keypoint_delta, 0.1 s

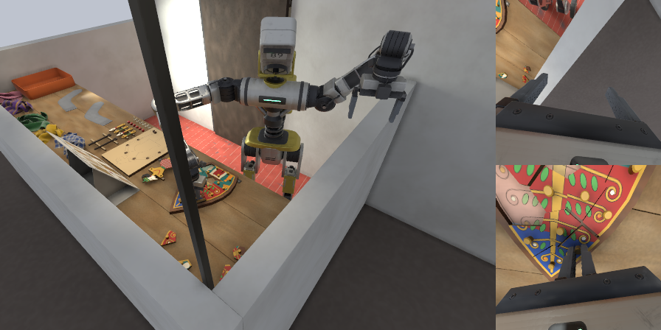R -249 907 821, 1 100 0, 97 0 -25, 11. L 375 421 708, 0 100 0, 98 0 -21, 110. Base. Camera 960, -1 66 75, 100 1 0

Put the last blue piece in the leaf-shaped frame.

R500512500511500497489500503 B500500500
